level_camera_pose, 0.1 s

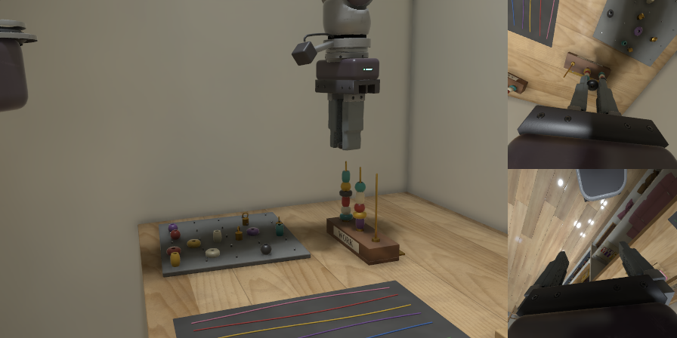R -231 70 127, 0 100 0, 49 0 87, 94. L 137 117 714, -2 100 0, -45 -1 89, 20. Base. Camera 291, -1 21 98, 100 4 0
R442517282500600500549500587094 L534529429498600500455499589020 B500500500

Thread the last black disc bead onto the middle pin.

L539530429499600499470500595000
